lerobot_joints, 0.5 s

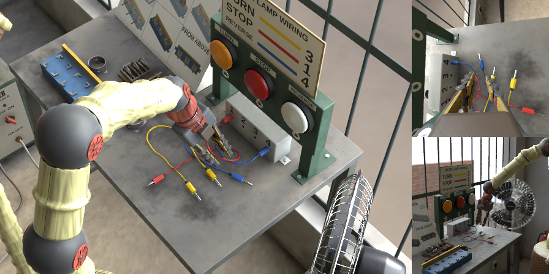R joints -33 0 17 115 -30 38 131, 503 209 946, 37 -13 -92, -90 -27 -33, 29. Torso joints 88. Camera -30 -650 2345, 30 52 -80, 86 -51 0
{"j1.pos": -33.3, "j2.pos": -0.1, "j3.pos": 16.6, "j4.pos": 114.9, "j5.pos": -30.3, "j6.pos": 37.8, "j7.pos": 131.1, "grip.pos": 22, "t1.pos": 87.7}

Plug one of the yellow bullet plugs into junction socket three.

{"j1.pos": -32.6, "j2.pos": 11.2, "j3.pos": 13.3, "j4.pos": 103.6, "j5.pos": -15.7, "j6.pos": 57.0, "j7.pos": 133.7, "grip.pos": 22, "t1.pos": 87.7}
